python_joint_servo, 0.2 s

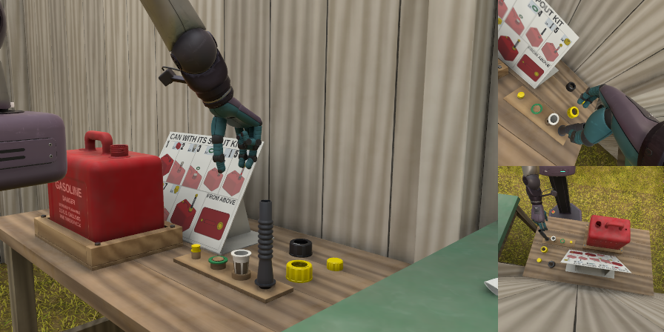R joints -15 36 -25 117 -55 -15 60, 536 -32 251, -1 -3 -100, 100 -4 0, 56, tips 15 12 124, 24 82 125, 6 83 125, -10 40 66, -21 39 59. Torso joints 716. Base. Camera -177 -590 390, 80 58 -16, 59 -81 0
arm.servo_j([-0.264, 0.623, -0.433, 2.050, -0.969, -0.255, 1.042])
arm.gripper.move(0.056)
arm.move_thumb(0.015, 0.012, 0.124)
arm.move_index(0.024, 0.082, 0.125)
arm.move_middle(0.006, 0.083, 0.125)
arm.move_ring(-0.010, 0.040, 0.066)
arm.move_little(-0.021, 0.039, 0.059)
torso.move(0.716)
base.move(0.000, 0.000, 0.000)

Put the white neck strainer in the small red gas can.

arm.servo_j([-0.424, 0.888, -0.579, 1.972, -0.677, -0.385, 0.961])
arm.gripper.move(0.047)
arm.move_thumb(0.015, 0.022, 0.123)
arm.move_index(0.024, 0.075, 0.125)
arm.move_middle(0.006, 0.079, 0.124)
arm.move_ring(-0.010, 0.040, 0.064)
